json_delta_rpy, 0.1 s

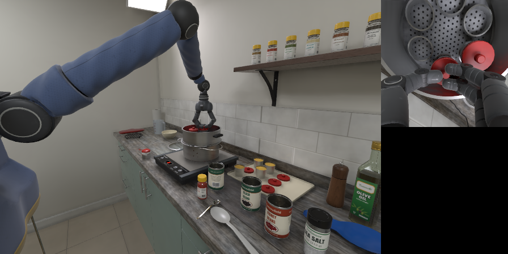R 380 -980 222, 0 0 -100, 64 77 0, 0, tips 0 -15 158, 15 10 160, -15 6 159. Base. Camera -575 -478 468, 90 -38 -22, -40 -92 -3

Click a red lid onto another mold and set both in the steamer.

{}
